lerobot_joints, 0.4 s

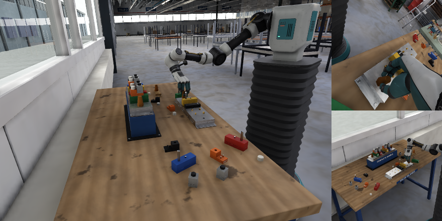R joints 41 30 58 60 -105 -90, 504 -385 945, 0 0 -100, 12 99 0, 15, tips 16 31 124, 24 61 125, 7 61 125, -10 40 63, -21 39 57. Torso joints 448. Base. Camera 1407 452 1327, -62 -69 -37, -74 68 -4
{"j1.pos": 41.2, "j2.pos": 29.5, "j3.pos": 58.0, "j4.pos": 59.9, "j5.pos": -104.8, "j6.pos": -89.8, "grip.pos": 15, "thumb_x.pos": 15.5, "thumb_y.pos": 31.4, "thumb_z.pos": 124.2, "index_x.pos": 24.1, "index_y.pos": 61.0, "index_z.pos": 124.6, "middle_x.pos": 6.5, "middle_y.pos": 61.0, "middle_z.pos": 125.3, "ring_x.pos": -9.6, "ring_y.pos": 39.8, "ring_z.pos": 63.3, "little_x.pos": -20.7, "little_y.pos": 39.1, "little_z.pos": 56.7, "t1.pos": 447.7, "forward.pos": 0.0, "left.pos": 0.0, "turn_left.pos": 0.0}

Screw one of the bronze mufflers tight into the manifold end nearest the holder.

{"j1.pos": 20.5, "j2.pos": 35.7, "j3.pos": 86.4, "j4.pos": 59.0, "j5.pos": -79.9, "j6.pos": -41.0, "grip.pos": 0, "thumb_x.pos": 17.6, "thumb_y.pos": 51.6, "thumb_z.pos": 117.2, "index_x.pos": 22.1, "index_y.pos": 51.3, "index_z.pos": 122.1, "middle_x.pos": 5.8, "middle_y.pos": 49.4, "middle_z.pos": 120.4, "ring_x.pos": -9.5, "ring_y.pos": 39.8, "ring_z.pos": 58.6, "little_x.pos": -20.4, "little_y.pos": 39.7, "little_z.pos": 53.6, "t1.pos": 447.7, "forward.pos": -0.1, "left.pos": 0.0, "turn_left.pos": 0.0}
